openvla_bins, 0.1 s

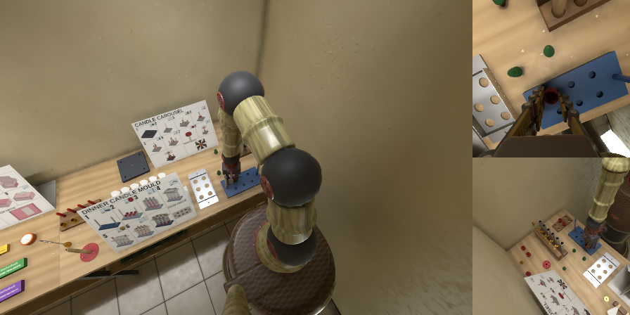R -24 127 1090, 0 49 87, 100 -3 2, 30. Base. Camera 1853, 0 -50 -87

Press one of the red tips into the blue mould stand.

128 128 128 128 128 128 87 128 128 128
